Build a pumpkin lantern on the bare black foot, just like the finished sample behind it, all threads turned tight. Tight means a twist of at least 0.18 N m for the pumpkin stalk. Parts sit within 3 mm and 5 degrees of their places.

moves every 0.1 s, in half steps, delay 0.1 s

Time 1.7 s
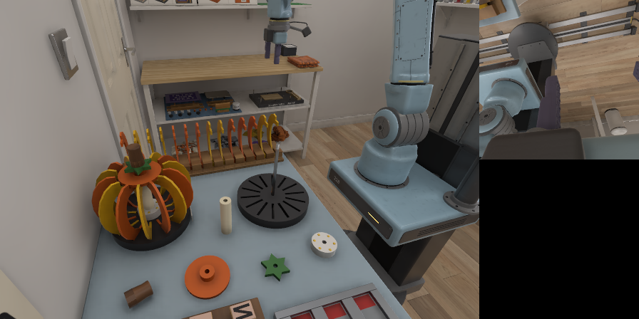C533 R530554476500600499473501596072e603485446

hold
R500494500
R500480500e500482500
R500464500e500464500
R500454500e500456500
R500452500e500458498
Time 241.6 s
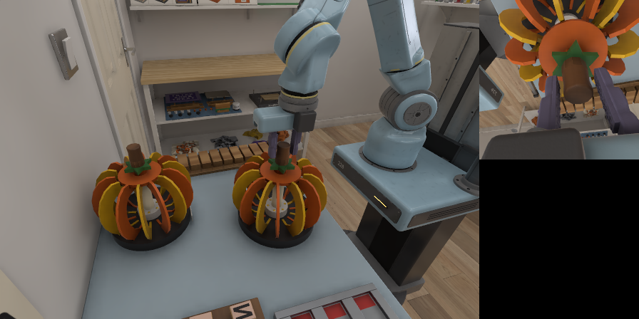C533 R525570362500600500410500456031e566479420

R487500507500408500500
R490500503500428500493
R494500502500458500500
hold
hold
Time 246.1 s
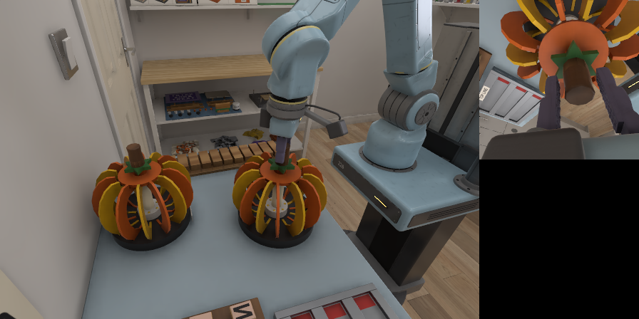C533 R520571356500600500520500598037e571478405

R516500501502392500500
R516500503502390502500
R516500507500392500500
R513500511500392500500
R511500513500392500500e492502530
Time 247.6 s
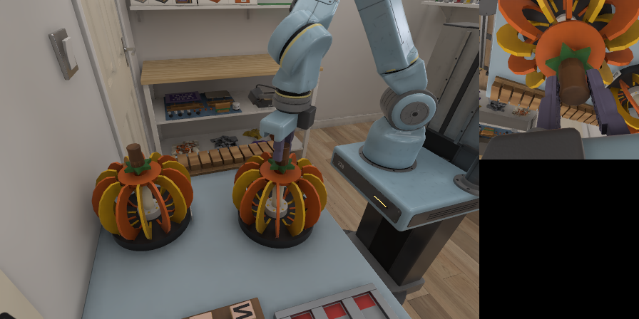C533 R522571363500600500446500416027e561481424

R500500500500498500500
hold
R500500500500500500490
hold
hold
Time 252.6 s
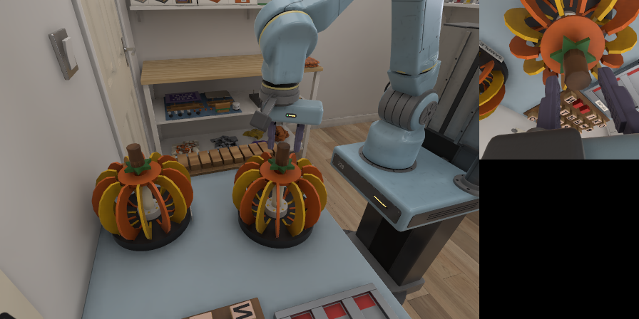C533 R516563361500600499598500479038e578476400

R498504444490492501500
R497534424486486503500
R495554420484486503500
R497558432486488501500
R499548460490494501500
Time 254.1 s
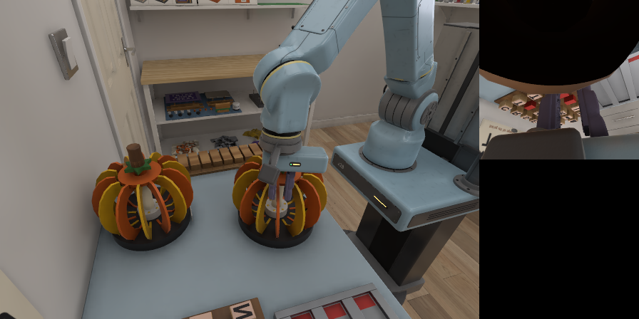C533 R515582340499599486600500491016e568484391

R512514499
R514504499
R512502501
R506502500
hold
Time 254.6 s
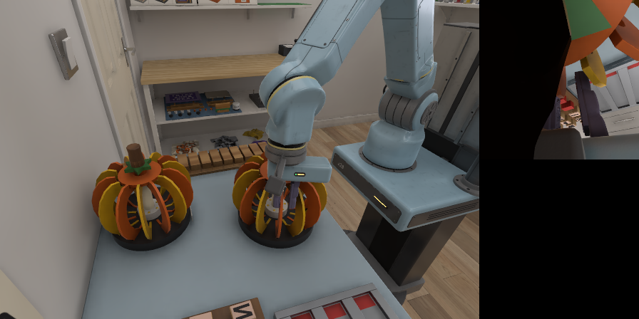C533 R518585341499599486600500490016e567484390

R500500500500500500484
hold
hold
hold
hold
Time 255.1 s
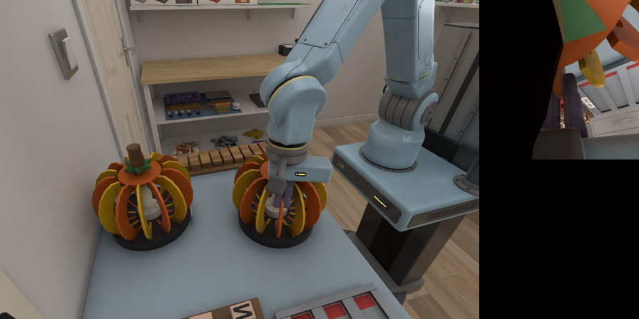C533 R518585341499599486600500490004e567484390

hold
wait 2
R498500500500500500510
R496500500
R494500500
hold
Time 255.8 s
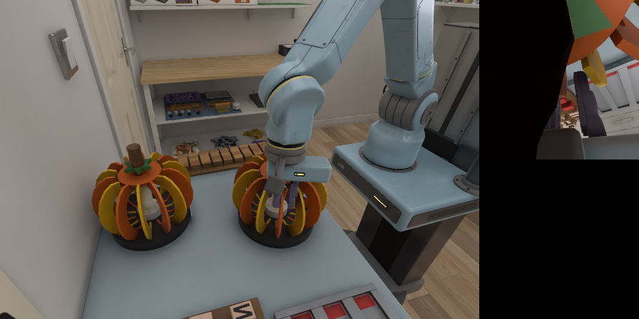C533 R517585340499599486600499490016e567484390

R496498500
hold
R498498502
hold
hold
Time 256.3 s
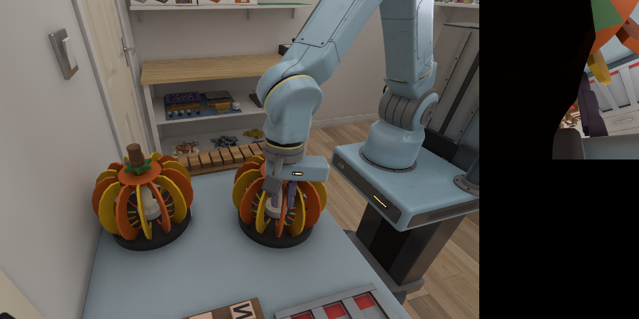C533 R517585341499599486600499490016e567484390

hold
R500488500
R500472500
R500446500
R502424502498500500500
R505408512486494501500
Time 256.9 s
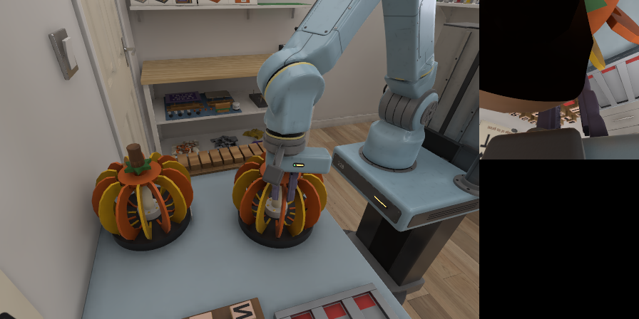C533 R517577341499599486600500490016e571481393

R508404527472486502540
R511410541460480501540
R513418545454476499540
R513424547452476497540
R513426545452476495533
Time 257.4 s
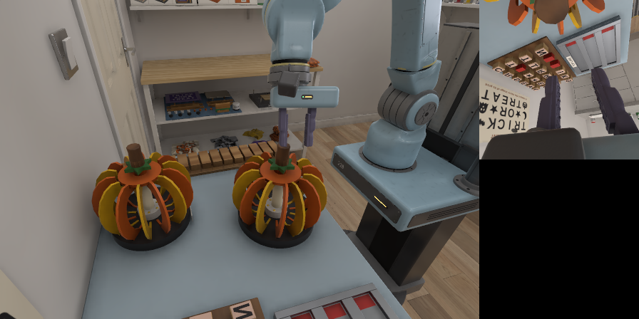C533 R519555348502591459600500504039e581473409

R513434539458480495500
R510454527470486496500
R505474514484492497500
R502490506494496498500
hold
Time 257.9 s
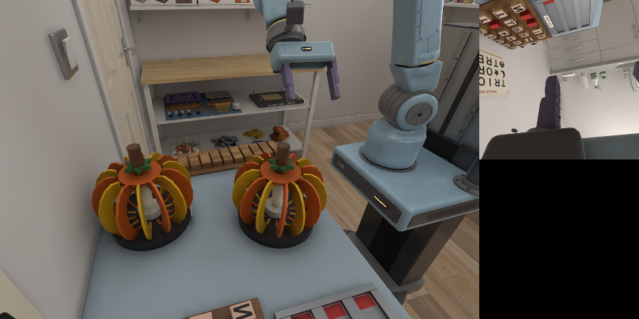C533 R522540357512574434598500519072e586470418

hold
R498506498502492500460e484504507
R496510496502480500460
R492520493506464502460
R491528489510450505460
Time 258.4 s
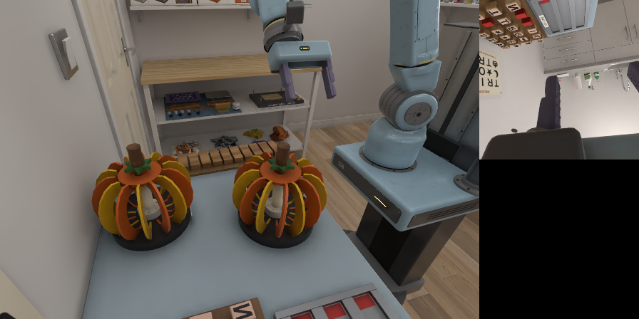C533 R522541357520574436595500530054e579473419

R487536489512436505468
R483542489512426507500
R481544487511424509500
R483542487509424511500
R481542489507424513500
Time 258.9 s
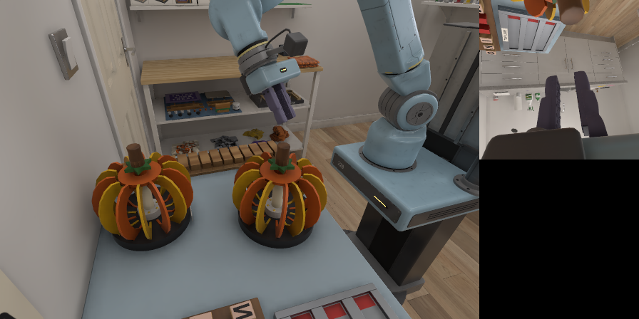C533 R518551354547582466558500582016e556486413

R477542490505422514500
R477542488505424514500
R477542488503424516500
R475542486499422516500
R475542486497426514500
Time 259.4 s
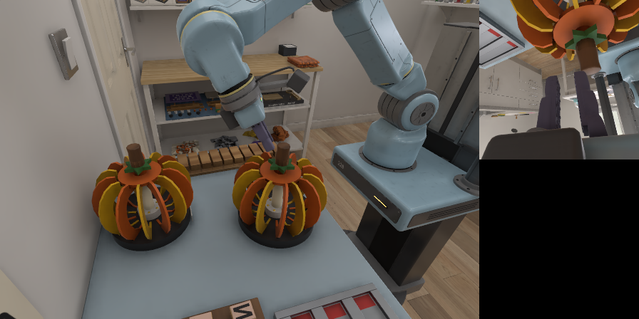C533 R512561351548588502496500600016e546496404

R477544488497436512500
R483546491497450510500e485524481
R490544495498472506500
R496536498500490502500
R500520500
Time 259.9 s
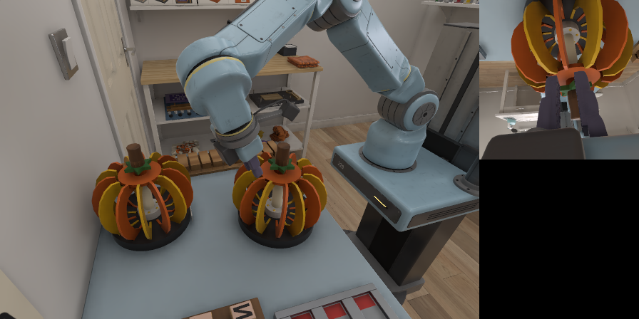C533 R507574348533592521446500584016e541504397

R500506500
hold
hold
R498506500
R496516498
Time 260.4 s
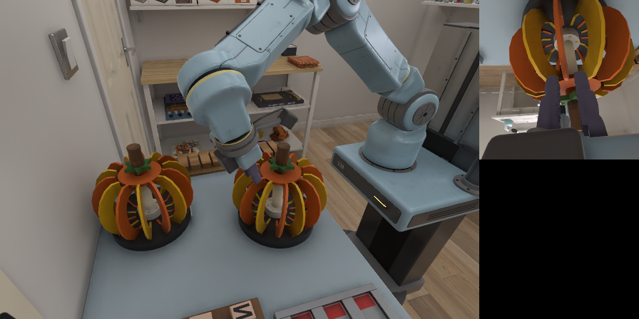C533 R507576348533592521446500584016e541504397

R496536498
R498550500
R496538504
R493514508
R495504510
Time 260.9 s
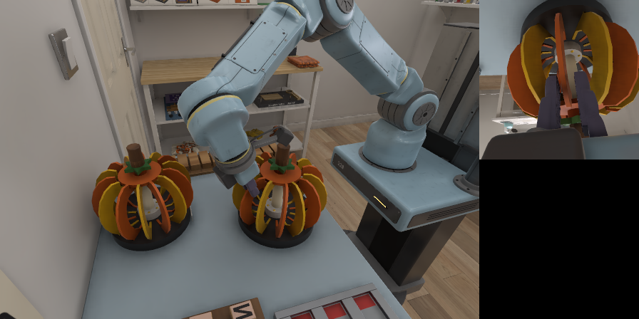C533 R506585348533592521446500584016e538508396

R495502508
hold
hold
R500500500500500500484
hold
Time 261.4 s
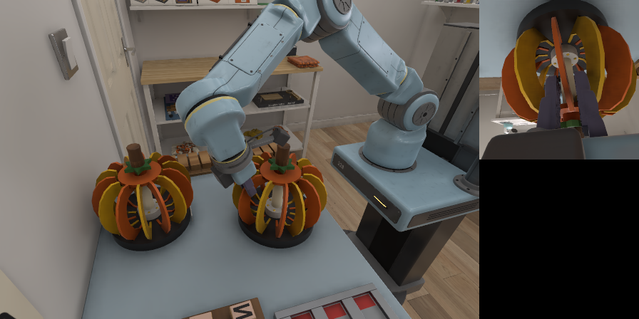C533 R505585350533592521446500584016e537508397

hold
hold
hold
hold
hold
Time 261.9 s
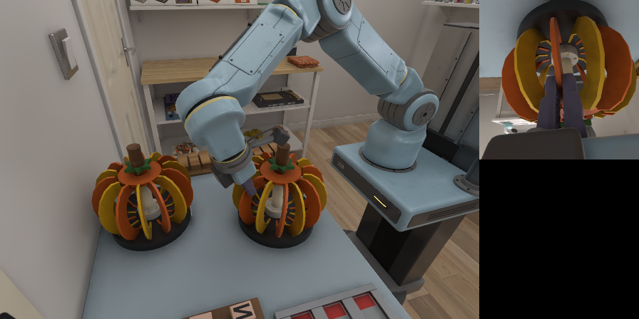C533 R505585350533592521446500584004e537508397

hold
R502500498500500500510
hold
R502500496
R502500496
R502498496
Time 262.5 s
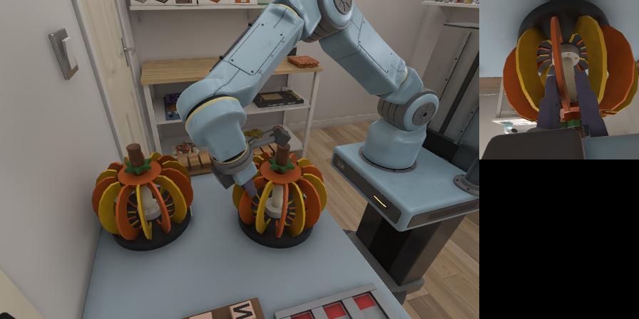C533 R505585349533592521446500584016e537508396

R502496498
hold
hold
hold
R500492500
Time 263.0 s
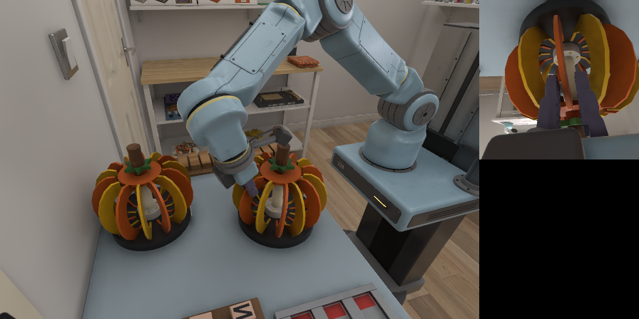C533 R506585349533592521446500584016e538508396

R500478498
R500458498
R502444500500498500500
R508442499500486500500
R518454493500472500500e518480495
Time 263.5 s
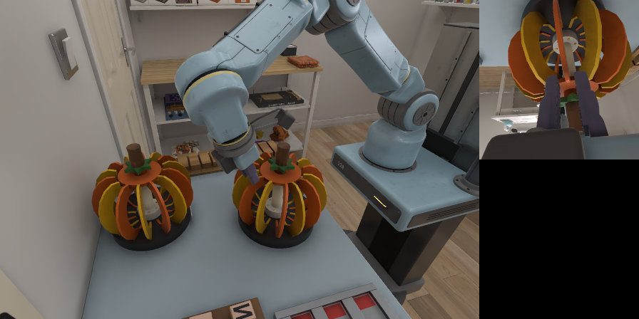C533 R506575349532592522444500583016e540505396

R533472484500452500500e521480491
R545490481500434500500
R552496477500424500500
R552498477500422500500
R543506481502432500500
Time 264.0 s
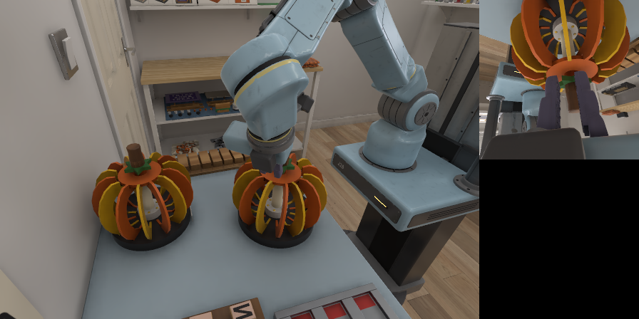C533 R517569344516592535409500541016e547498393

R533516484500450500500
R517528489500472500500
R506532496500490502500e488512499
R500524500e488510503
hold
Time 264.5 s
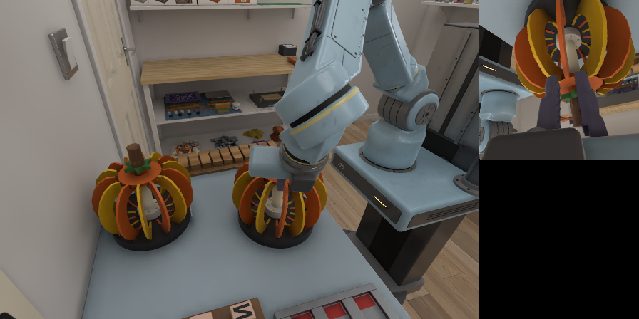C533 R523575341503592539400500509016e550497391

hold
hold
R498508500500500498500
R498518500
R498538500
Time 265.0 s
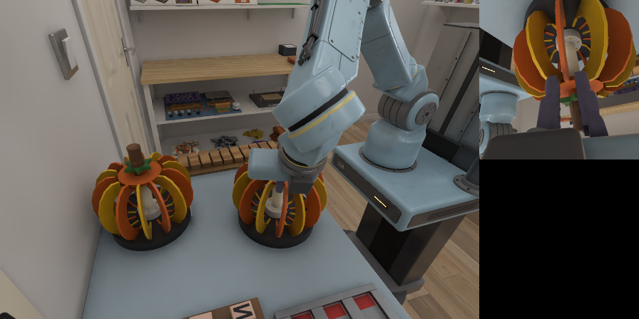C533 R522578341504592539400500510016e549498390

R498550500
R492536501
R488516501
R488502501500500500500
R490502499
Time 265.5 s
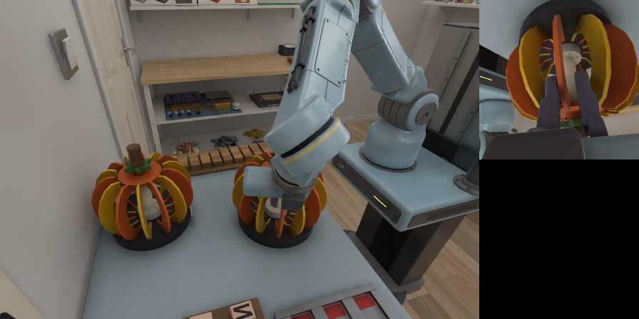C533 R520585341504592539400501510016e546501389

R494502500
hold
hold
R500500500500500500484
hold
hold
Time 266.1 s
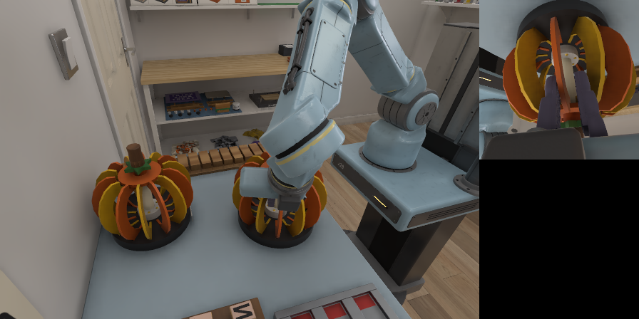C533 R519585341504592539400501510013e545502389

hold
hold
hold
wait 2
R502500500500500500510
R504500500
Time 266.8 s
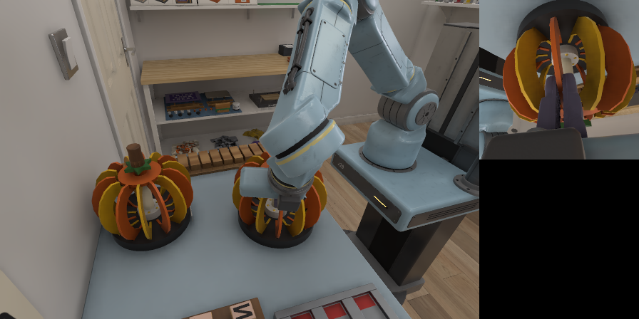C533 R519585341504592539400501510004e545502389

R504500500
R504500500
R504498500
R504496500
hold
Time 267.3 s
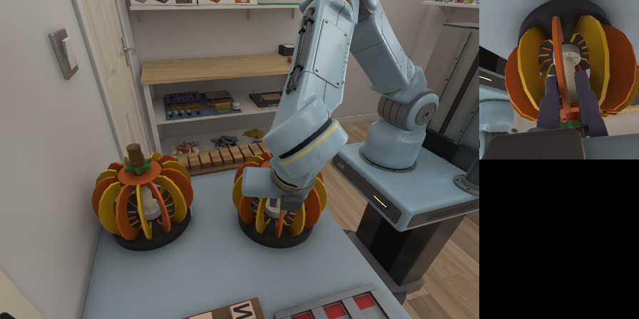C533 R520585341504592539400501510016e546502389

hold
hold
R500490498
R500478498
R500458500
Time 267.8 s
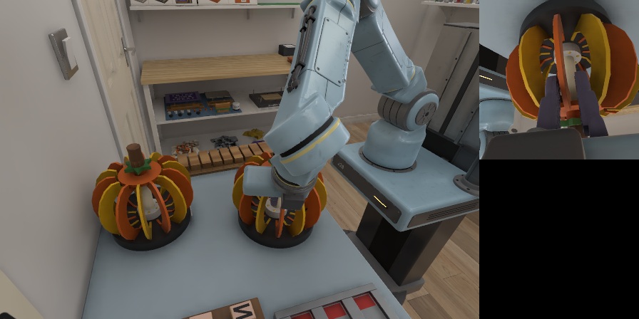C533 R521583341504592539400501510016e547500389

R502444502500496500500
R508444507500484500500
R515454513500470500500e527466522
R525472522500446500500e530462534
R534488530500426500500e537456541
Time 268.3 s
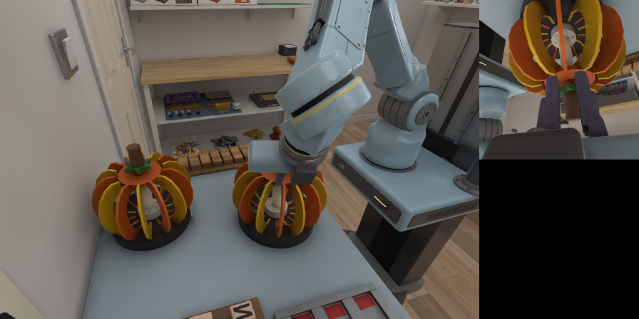C533 R522571343500592539400501498016e552494392

R540496533500416500500e543452547
R540498533500414502500e547452551
R542498531500412502500e553454554
R542498529500414500500e554458556
R536504526500426500500e547468547
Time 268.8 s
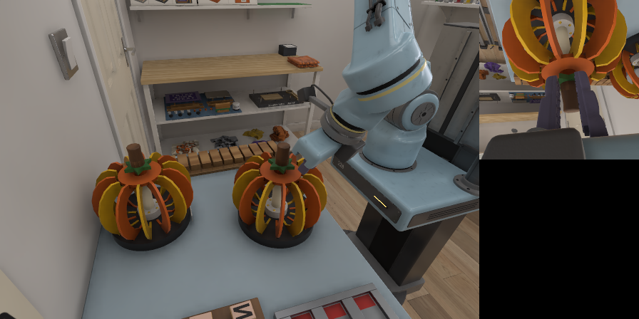C533 R534570352470592525436500423016e568479408

R529514520500442500500e532480536
R517528511500466500500
R508536505500486500500
R500526500
R500508500
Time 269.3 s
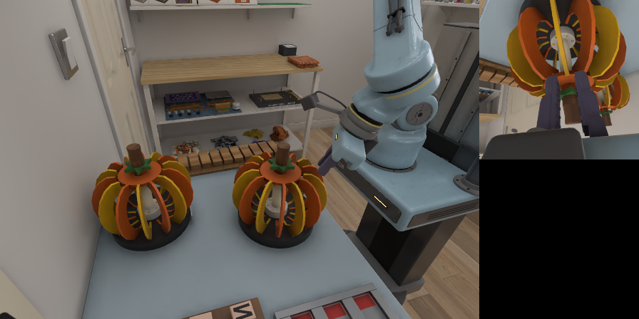C533 R540576355463592512469500405016e570478412

hold
hold
R500506502500502498500
R500518502
R500538502
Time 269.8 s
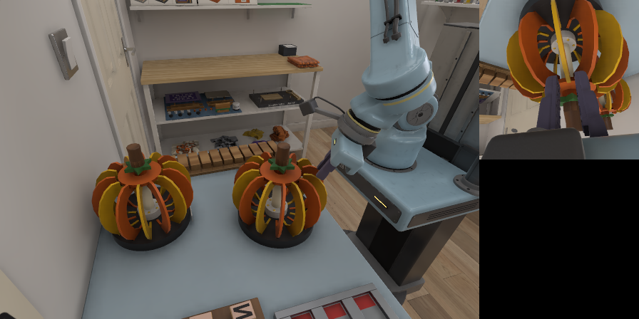C533 R540578356464592512468500405016e568478411

R500550500
R498536498
R498516496
R500504498
hold
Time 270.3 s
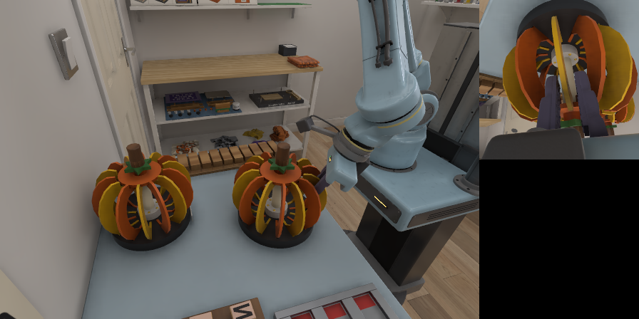C533 R539585355464592513468500405016e563482408

hold
R500500500500500500484
hold
hold
hold
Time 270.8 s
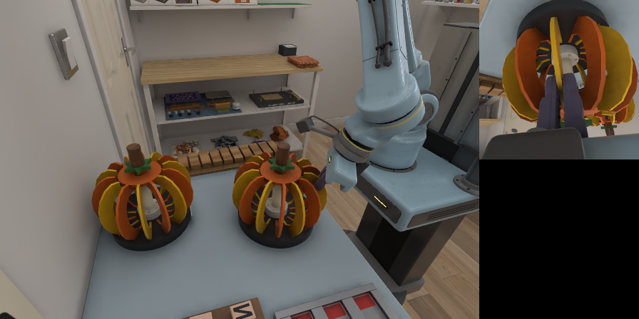C533 R539585355464592513468500405004e563482408

hold
hold
R500500502500500500510
R502500504
R502500504
R502498504
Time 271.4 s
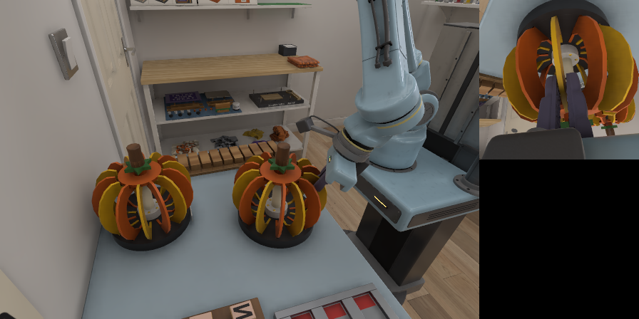C533 R540585356464592512468500405016e563482408

hold
R502496502
hold
hold
hold
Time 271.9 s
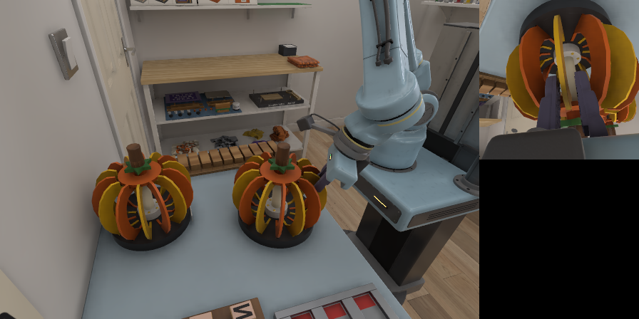C533 R540585357464592513468500405016e564481409

R500488500
R500470500
R500446502
R496426502502502500500e548472527
R484410507504514506500e553472520
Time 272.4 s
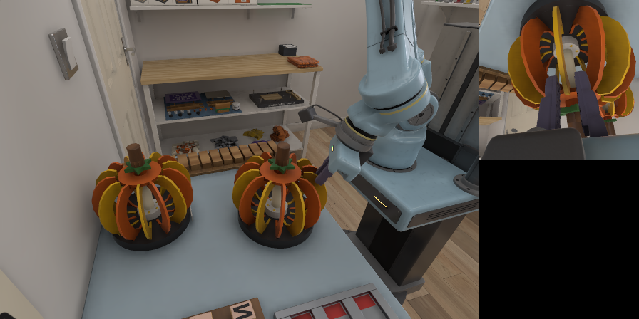C533 R540576357464592513468500405016e572476413

R465404512507530514540e550476505
R445398518512546525540e533488486
R430400523518556529540
R432412524520556527540
R445426520519548521536
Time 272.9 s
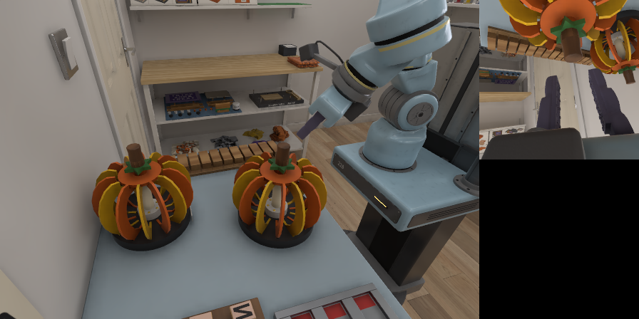C533 R528552360457584533440501420036e579473411

R463448514515534515500
R477470509509520509500
R490488505506510504500
R496496504
hold
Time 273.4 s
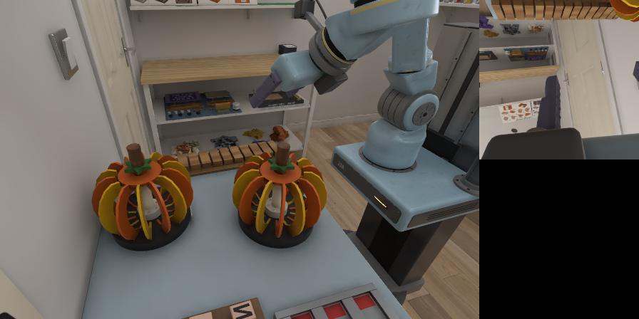C533 R519539364460574554420500440072e576476405

hold
hold
hold
hold
hold
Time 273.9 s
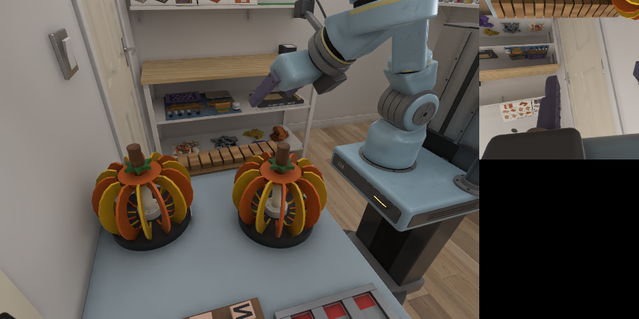C533 R519539364459573554420500440072e576476405

hold
hold
hold
hold
hold
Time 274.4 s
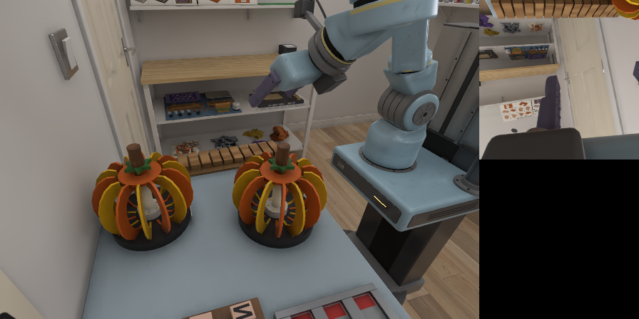C533 R519539364459573554420500440072e576476405

done
